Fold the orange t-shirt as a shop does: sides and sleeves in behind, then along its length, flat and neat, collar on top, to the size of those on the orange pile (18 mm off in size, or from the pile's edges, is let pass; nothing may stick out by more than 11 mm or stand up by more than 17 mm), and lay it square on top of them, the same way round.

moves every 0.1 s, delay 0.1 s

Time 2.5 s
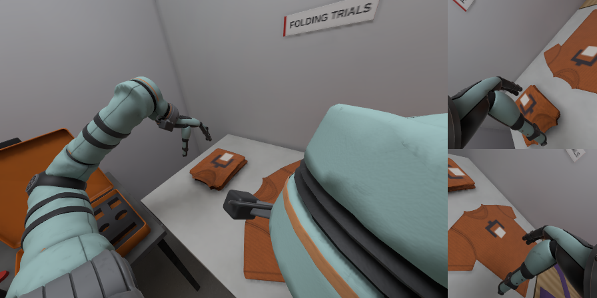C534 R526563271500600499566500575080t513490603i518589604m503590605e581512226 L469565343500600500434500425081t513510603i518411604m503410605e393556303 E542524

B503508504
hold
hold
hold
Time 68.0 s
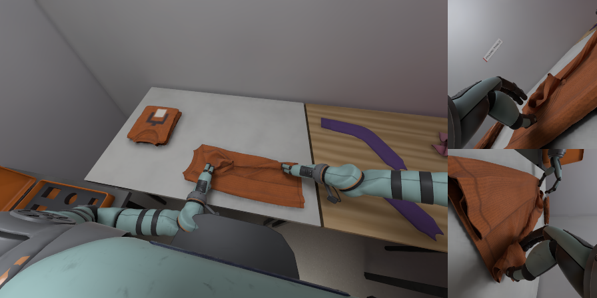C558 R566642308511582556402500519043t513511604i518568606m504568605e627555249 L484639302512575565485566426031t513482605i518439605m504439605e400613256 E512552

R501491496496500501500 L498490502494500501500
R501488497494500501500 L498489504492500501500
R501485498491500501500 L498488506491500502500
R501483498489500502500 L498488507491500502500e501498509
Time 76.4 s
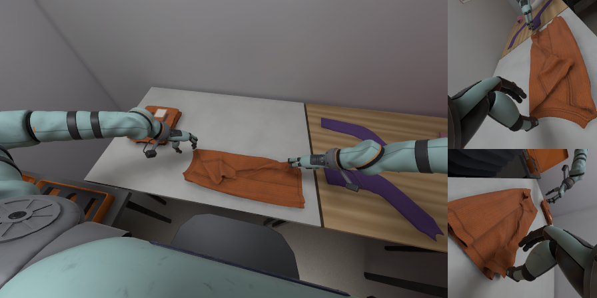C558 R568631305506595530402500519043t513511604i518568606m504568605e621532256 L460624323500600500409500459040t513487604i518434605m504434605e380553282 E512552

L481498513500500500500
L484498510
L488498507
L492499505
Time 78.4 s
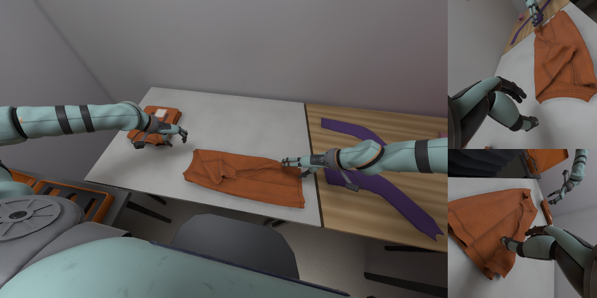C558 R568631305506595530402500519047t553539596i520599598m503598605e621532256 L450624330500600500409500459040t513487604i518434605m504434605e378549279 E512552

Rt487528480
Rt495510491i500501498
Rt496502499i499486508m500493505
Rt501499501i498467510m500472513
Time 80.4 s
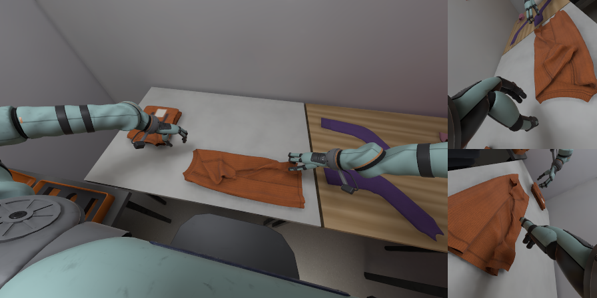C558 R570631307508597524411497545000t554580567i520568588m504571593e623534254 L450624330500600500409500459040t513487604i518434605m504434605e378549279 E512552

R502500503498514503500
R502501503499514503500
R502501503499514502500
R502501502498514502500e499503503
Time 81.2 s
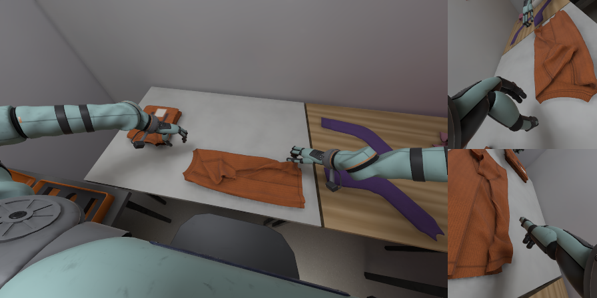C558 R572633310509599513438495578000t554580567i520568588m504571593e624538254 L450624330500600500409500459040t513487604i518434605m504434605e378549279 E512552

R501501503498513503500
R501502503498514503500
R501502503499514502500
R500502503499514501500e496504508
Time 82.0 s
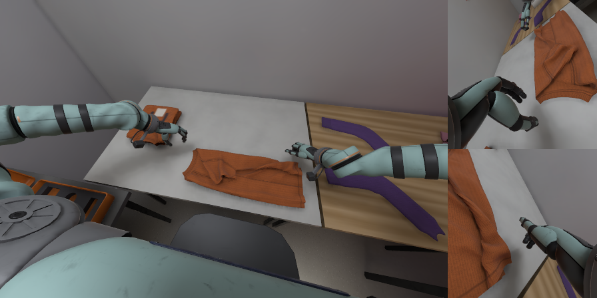C558 R572635314508600504477497597000t554580567i520568588m504571593e621542258 L450624329500600500409500459040t513487604i518434605m504434605e378549279 E512552

R495503505500514500500
R495504504500514500500
R495504504499514500500
R495505503499514500500
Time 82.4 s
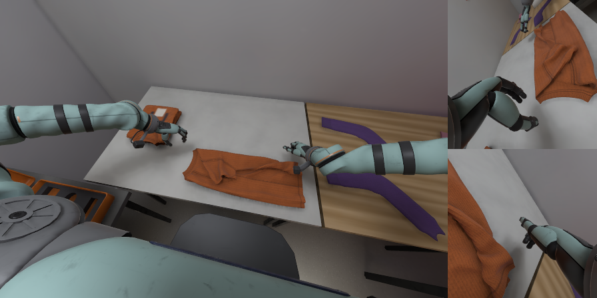C558 R569637316508600502499499600000t554580567i520568588m504571593e618546263 L450624329500600500409500459040t513487604i518434605m504434605e378549279 E512552

R497506502499513499500
R498506501499511499500e489508511
R499510499500508500500e491509508
R500518497e494515505
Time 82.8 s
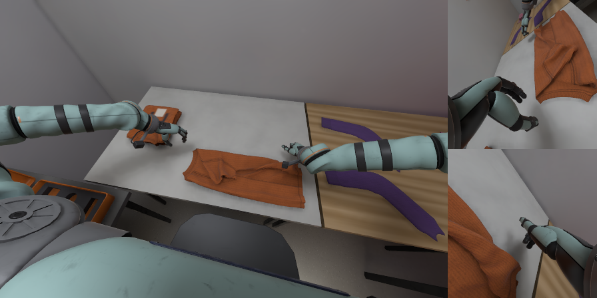C558 R568641317509600498517500598000t554580567i520568588m504571593e614550268 L450624330500600500409500459040t513487604i518434605m504434605e378549279 E512552

R499520494
R499514492
R498507490
R498502488
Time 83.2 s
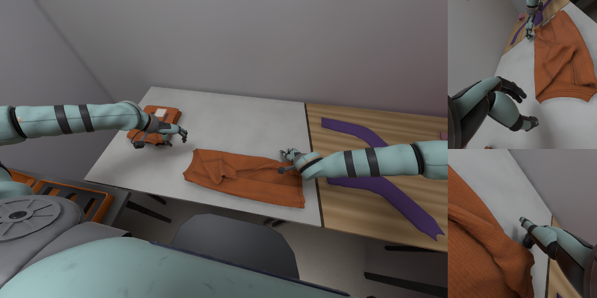C558 R568648315508600498519500598000t554580567i520568588m504571593e612556269 L450624329500600500409500459040t513487604i518434605m504434605e378549279 E512552

R499499490
R500499495
R500499498
hold
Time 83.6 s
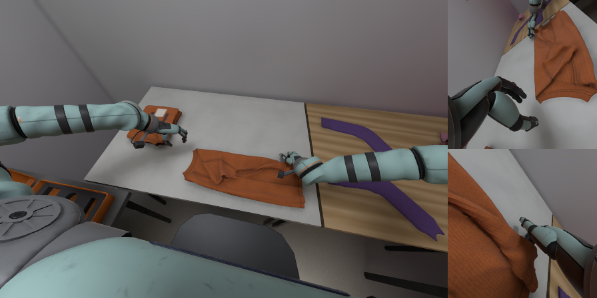C558 R567649312508600498519500598000t554580567i520568588m504571593e613558268 L450624330500600500409500459040t513487604i518434605m504434605e378549279 E512552

hold
hold
hold
R501499499
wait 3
R500499498
R500499496
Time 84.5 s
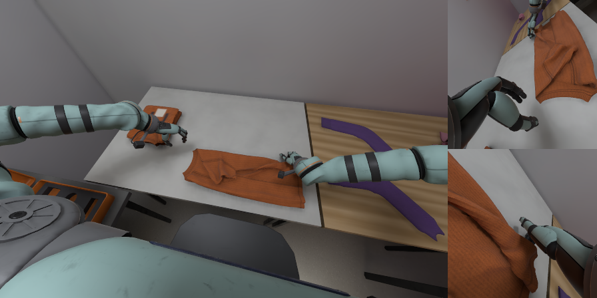C558 R567649312508600498519500598000t554580567i520568588m504571593e613558268 L450624330500600500409500459040t513487604i518434605m504434605e378549279 E512552

R500498494
R500498492
R500498492
R500497493
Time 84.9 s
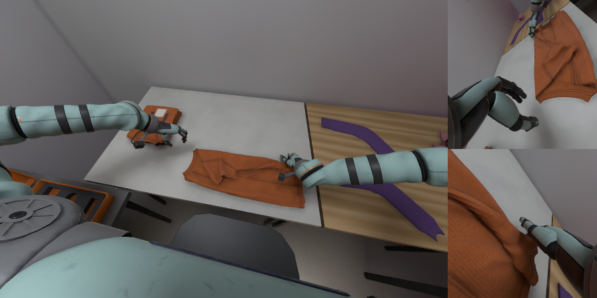C558 R567649310508600498519500598000t554580567i520568588m504571593e614558267 L450624330500600500409500459040t513487604i518434605m504434605e378549279 E512552

R500494494
R500491495e500494500
R500490496e500492501
R500490495
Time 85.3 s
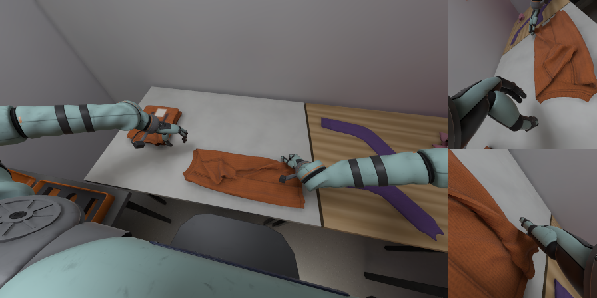C558 R567646308508600499519500598000t554580567i520568588m504571593e615557267 L450624330500600500409500459040t513487604i518434605m504434605e378549279 E512552

R499490495
R499490495
R499491494
R499492494
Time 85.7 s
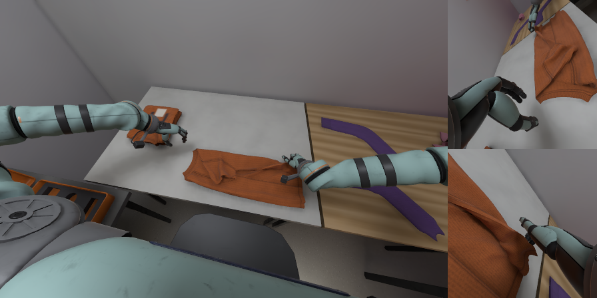C558 R567642306508600498519500598000t554580567i520568588m504571593e616554266 L450624330500600500409500459040t513487604i518434605m504434605e378549279 E512552

R499492493
R499493492
R499494491
R499495491
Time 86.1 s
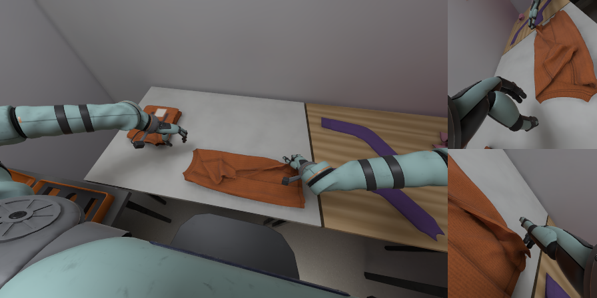C558 R566640303508600498519500598000t554580567i520568588m504571593e617553265 L450624330500600500409500459040t513487604i518434605m504434605e378549279 E512552

R499496491
R498497491
R498499490
R499500490
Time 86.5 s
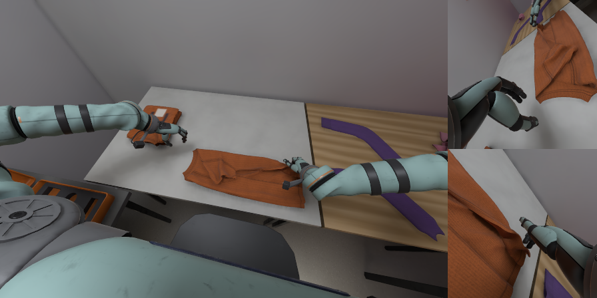C558 R565639299508600498519500598000t554580567i520568588m504571593e618553264 L450624330500600500409500459040t513487604i518434605m504434605e378549279 E512552

R499500490e498501501
R498500490
R498501490
R499502491
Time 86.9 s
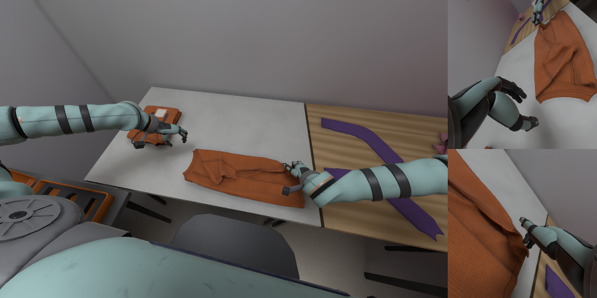C558 R564639295508600498519500598000t554580567i520568588m504571593e618554264 L450624330500600500409500459040t513487604i518434605m504434605e378549279 E512552

R499503492
R499505492
R499506492
R499505493
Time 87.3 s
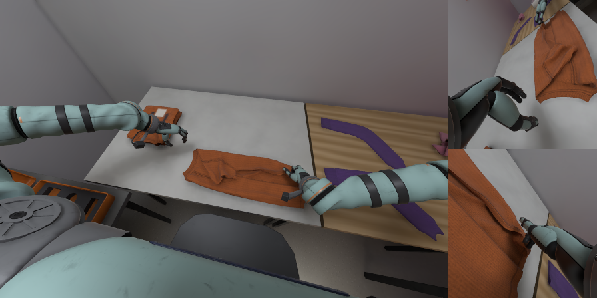C558 R564642292508600498519500598000t554580567i520568588m504571593e618556263 L450624330500600500409500459040t513487604i518434605m504434605e378549279 E512552

R499504494
R499504495
R500504496
R500503497
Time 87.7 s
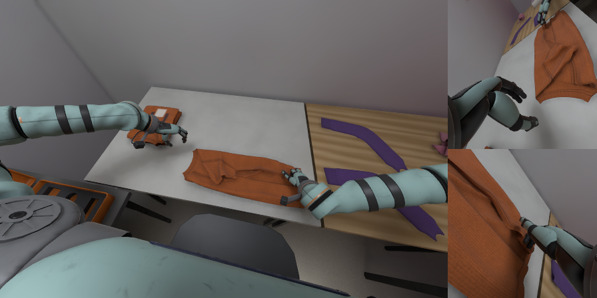C558 R563644290508600498519500598000t554580567i520568588m504571593e618559263 L450624330500600500409500459040t513487604i518434605m504434605e378549279 E512552

R500502497
hold
R500500498
hold
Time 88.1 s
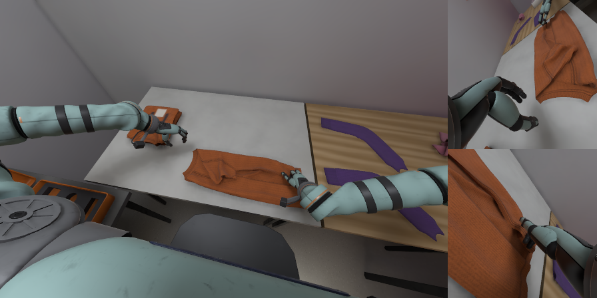C558 R563645289508600498519500598000t554580567i520568588m504571593e618561262 L450624330500600500409500459040t513487604i518434605m504434605e378549279 E512552

hold
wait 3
R500501500500500499500
R500503500500500498500
R500503500500500498500
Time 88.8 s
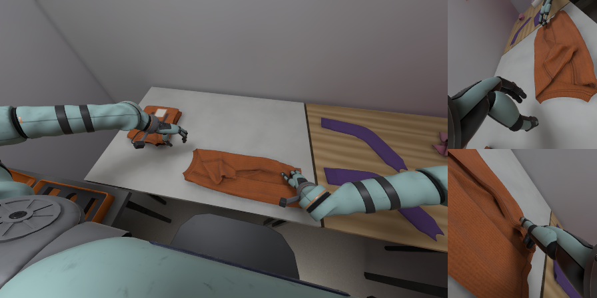C558 R563646289510600498519500598000t554580567i520568588m504571593e617561263 L450624330500600500409500459040t513487604i518434605m504434605e378549279 E512552

R501503500499500498500
R501503500499500497500
R500502501500500497500
R500501502500500498500e495500506
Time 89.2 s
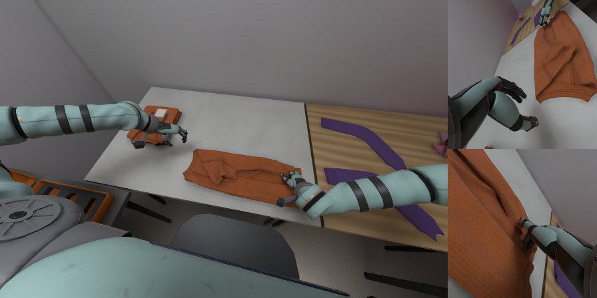C558 R564648290514599497519500598000t554580567i520568588m504571593e616563264 L450624330500600500409500459040t513487604i518434605m504434605e378549279 E512552

R502500502
R503499503500500499500
R503499504
R504499505
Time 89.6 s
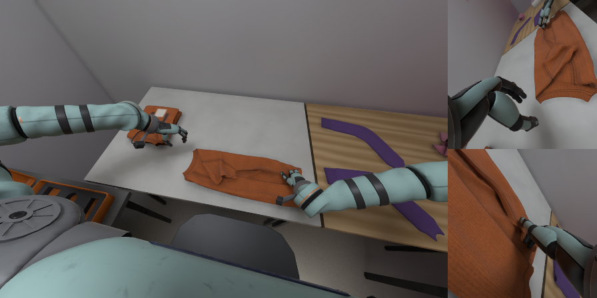C558 R564648291515599497519500598000t554580567i520568588m504571593e615563266 L450624330500600500409500459040t513487604i518434605m504434605e378549279 E512552

R504499506
R504499506
R504499505
R504499505
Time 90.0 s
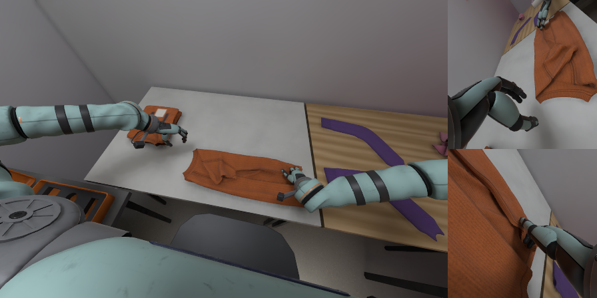C558 R566649294515599497519500598000t554580567i520568588m504571593e615561266 L450624330500600500409500459040t513487604i518434605m504434605e378549279 E512552

R503498505
R503498504
R502499502
R501499501
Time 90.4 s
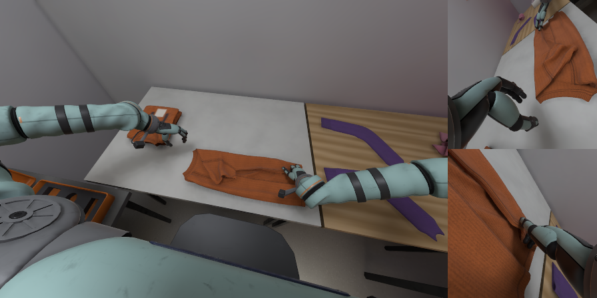C558 R567648297515599497519500598000t554580567i520568588m504571593e615560265 L450624330500600500409500459040t513487604i518434605m504434605e378549279 E512552

hold
hold
hold
R503499501
R505498503
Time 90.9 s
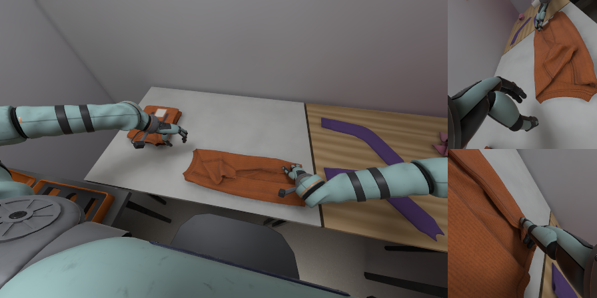C558 R567648297515599497519500598000t554580567i520568588m504571593e615560265 L450624330500600500409500459040t513487604i518434605m504434605e378549279 E512552

R504496503
R503494503
R501490502e500490502
R499485501
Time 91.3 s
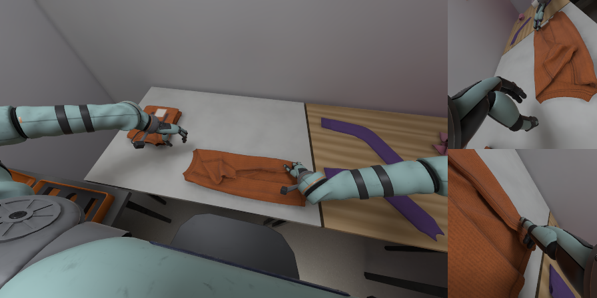C558 R569647299515599497519500598000t554580567i520568588m504571593e616559265 L450624330500600500409500459040t513487604i518434605m504434605e378549279 E512552

R498484500
R496485500500499500500
R492484500500498500500
R488484501499498500500
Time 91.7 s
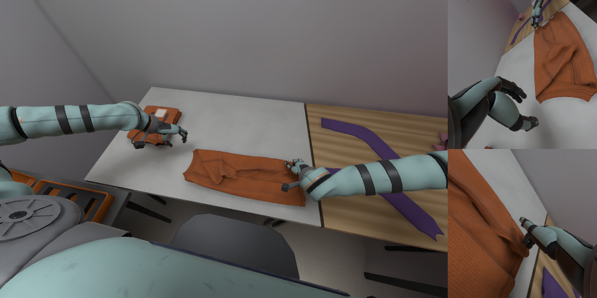C558 R567641299515599497518500598000t554580567i520568588m504571593e616554265 L450624330500600500409500459040t513487604i518434605m504434605e378549279 E512552

R482484502499497500500
R478484502500497500500e486493515
R474486503500497500500e483494518
R472488503499497500500e481497518
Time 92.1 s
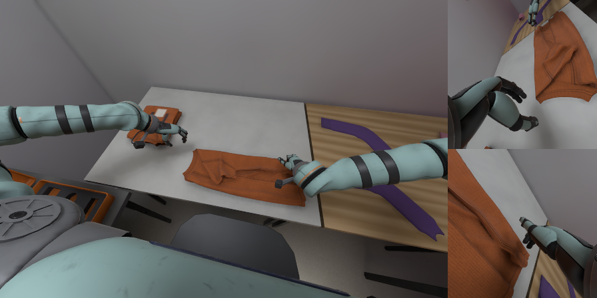C558 R559634300516599497514501599000t554580567i520568588m504571593e613551270 L450624330500600500409500459040t513487604i518434605m504434605e378549279 E512552

R473492502499497500500e481500517
R474495502500497501500e482502515
R475497502500498501500e482504514
R476497503500498500500e480503514
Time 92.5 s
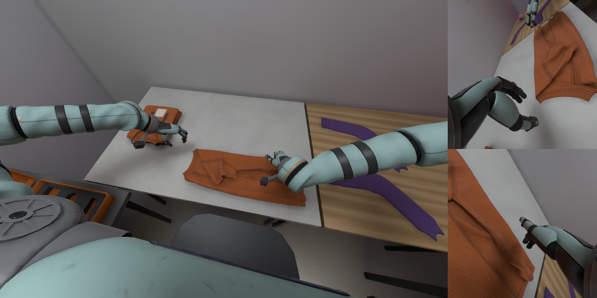C558 R547631302515599497510502600000t554580567i520568588m504571593e604550277 L450624330500600500409500459040t513487604i518434605m504434605e378549279 E512552

R475497503500497500500e478502514
R474497502
R474498502500498501500
R473497503500497501500
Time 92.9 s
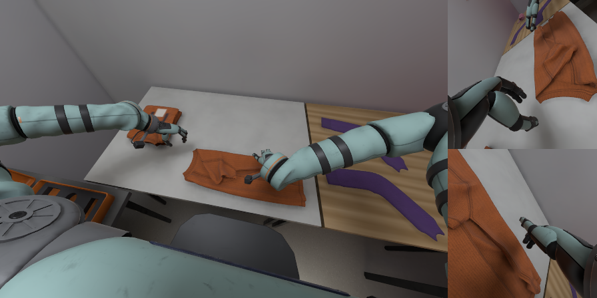C558 R535631303516599497506502600000t554580567i520568588m504571593e595551283 L450624330500600500409500459040t513487604i518434605m504434605e378549279 E512552

R473497502500497500500
R474498502500498500500
R473498503500498501500
R473498503500497501500
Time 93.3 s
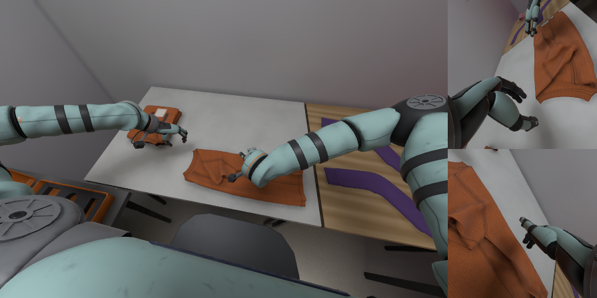C558 R523630305516599497503503600000t554580567i520568588m504571593e584553288 L450624330500600500409500459040t513487604i518434605m504434605e378549279 E512552

R473498502500497500500
R473498502500498500500
R474498503500498501500
R474498503500497501500
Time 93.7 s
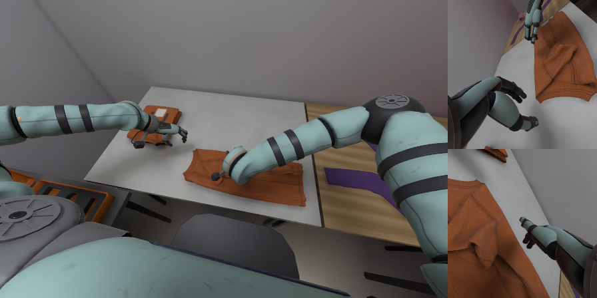C558 R511630307516599497499503600000t554580567i520568588m504571593e574555291 L451624330500600500409500459040t513487604i518434605m504434605e378549279 E512552

R474498502500497501500e477501503
R475498502500498501500
R475498502500498500500
R475499502500498500500
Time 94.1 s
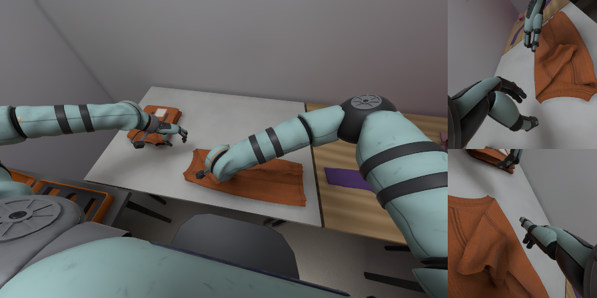C558 R499630308516599497495504600000t554580567i520568588m504571593e564555292 L451624329500600500409500459040t513487604i518434605m504434605e378549279 E512552

R474501502
R473504502500499501500
R473508502
R475511502
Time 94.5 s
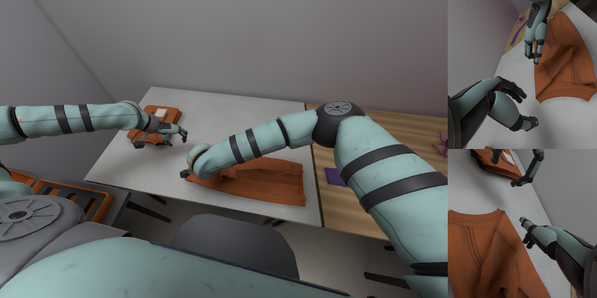C558 R487632310516599496494505600000t554580567i520568588m504571593e553558291 L451624329500600500409500459040t513487604i518434605m504434605e378549279 E512552

R480512501
R486511501e487518494
R492511500e494520494
R497511499e497519494
